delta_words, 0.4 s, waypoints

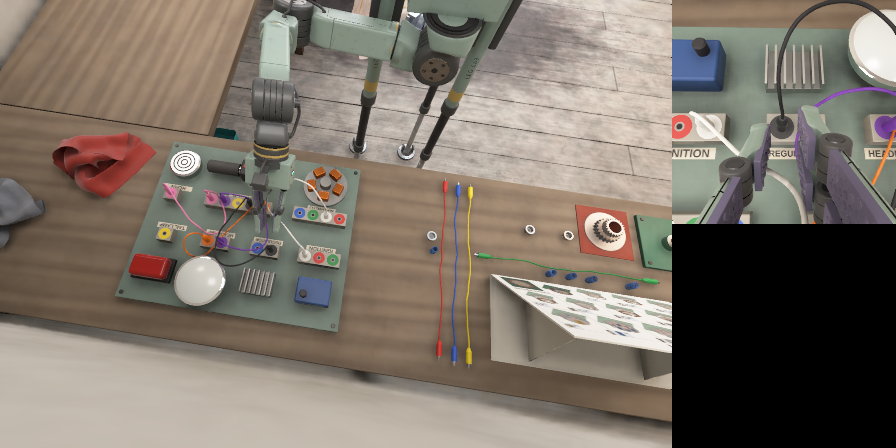R -116 651 245, -11 79 -60, -99 -2 16, 19. Base. Camera 772, 4 94 35, 100 -4 0

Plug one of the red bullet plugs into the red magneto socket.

R right 54 up 75 away 16 tipaway 18 tipright 4 open 4 B500500500
